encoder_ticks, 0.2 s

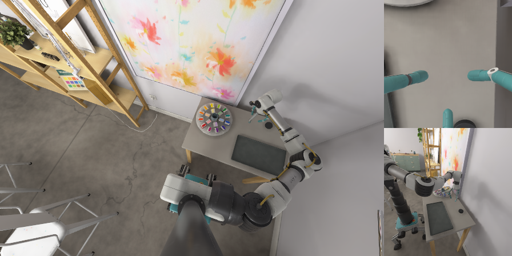R joints 66 43 -75 89 72 -87 80, 627 -268 82, 0 0 -100, 81 -59 0, 65, tips 0 -39 199, 34 19 199, -34 19 199. Torso joints 429. Base. Camera 37 10 1129, 34 12 -93, 31 -95 0
2801,2539,1191,3062,2872,1055,2960,65,0,-39,199,34,19,199,-34,19,199,429,0,0,2048

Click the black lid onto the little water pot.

2799,2567,1204,3000,2880,1069,2871,65,0,-39,199,34,19,199,-34,19,199,429,0,0,2048
